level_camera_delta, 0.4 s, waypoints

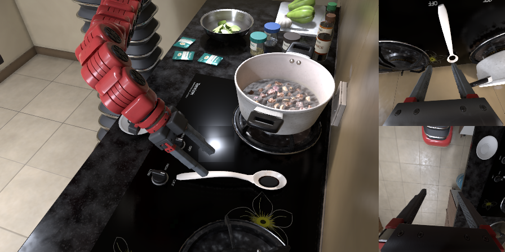R -471 364 608, 0 100 0, 94 0 -34, 80. L 12 549 449, 66 74 -16, 29 -5 96, 50. Camera 665, -3 70 71, 100 4 0

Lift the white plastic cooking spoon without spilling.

R500500500500500500500 L492541532493479496496
